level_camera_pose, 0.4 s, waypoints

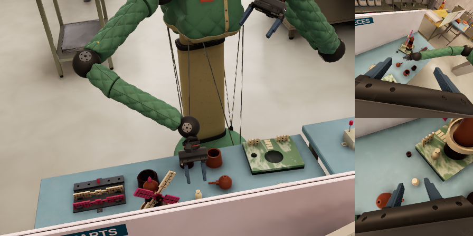R -22 1175 1109, 8 80 -59, -99 0 -14, 53. L 228 673 1365, -62 57 -54, -72 -13 68, 110. Base. Camera 1269, -5 61 79, 100 8 0
R494794527508580441401500486053 L557668591438557446428487568110 B500500500

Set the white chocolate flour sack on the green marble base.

R495809522508580441401500487053
